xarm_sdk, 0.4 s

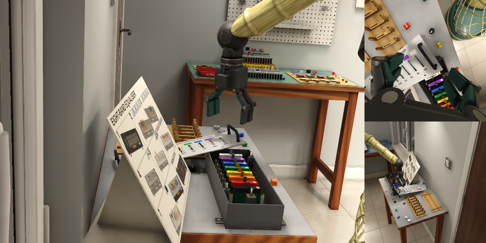R 486 -530 144, -5 4 -100, 12 99 3, 100. Camera 1751 53 517, -83 -48 -28, -52 85 7
arm.set_servo_cartesian([486.0, -530.5, 144.2, 178.4, -3.3, 173.0])
arm.set_gripper_position(760)

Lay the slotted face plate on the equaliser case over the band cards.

arm.set_servo_cartesian([472.4, -536.5, 143.1, 178.0, -9.9, 148.4])
